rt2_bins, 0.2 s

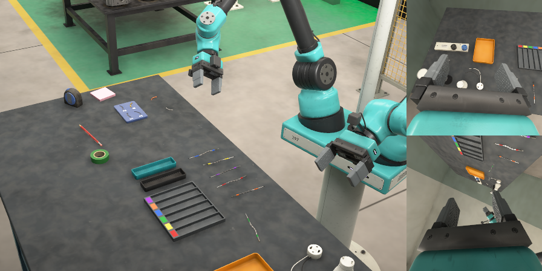R 550 -261 269, 57 60 -57, -80 24 -54, 68. L 659 309 310, 88 -5 -47, -16 -97 -20, 94. Camera 1577 797 1066, -57 -60 -56, -73 68 2

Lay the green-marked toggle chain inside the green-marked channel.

0 139 156 121 101 109 168 85 128 128 128 128 128 128 0
